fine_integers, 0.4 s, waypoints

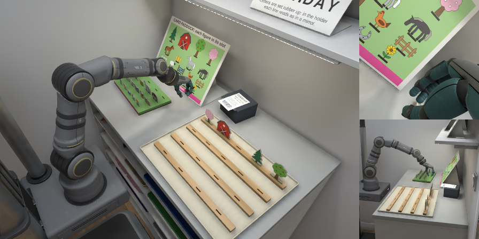R 563 78 108, 9 -1 -100, 99 -10 9, 15, tips 13 26 105, 18 53 105, 3 53 105. Base. Camera 37 -617 769, 43 59 -68, 80 -59 -1
56278,7820,10836,22824,20546,1005,1462,1320,2557,10467,1772,5277,10531,334,5281,10512,0,0,0

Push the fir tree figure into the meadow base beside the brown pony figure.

59892,-7842,12390,22368,21051,944,1527,1325,2532,10471,1774,5309,10558,336,5289,10510,24,-6,0
